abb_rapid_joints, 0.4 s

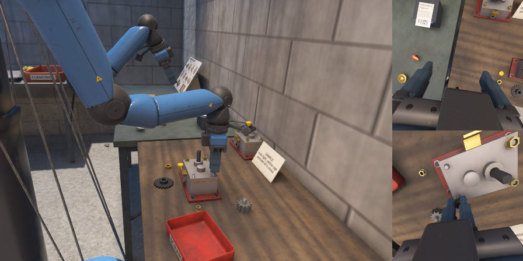R joints -21 15 78 0 -93 -151, 499 -55 103, 0 0 -100, 14 99 0, 12. L joints 23 -5 139 1 -107 -22, 412 350 318, 43 16 -89, 4 -99 -16, 94. Torso joints 823. Base. Camera 257 -781 517, 22 91 -36, 97 -22 4
T_ROB_R: MoveAbsJ [-21.1,15.0,78.1,-0.2,-93.0,-150.7], vmax, fine, tool0;
T_ROB_R: g_MoveTo 12.1;
T_ROB_L: MoveAbsJ [22.7,-5.4,139.5,1.1,-107.0,-22.0], vmax, fine, tool0;
T_ROB_L: g_MoveTo 94.0;
Set_torso [823.1];
Set_base [0.0,0.0,0.0];

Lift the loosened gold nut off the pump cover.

T_ROB_R: MoveAbsJ [-17.3,14.8,77.6,-0.1,-92.4,-106.3], vmax, fine, tool0;
T_ROB_R: g_MoveTo 0.1;
Set_base [0.0,-0.2,0.0];
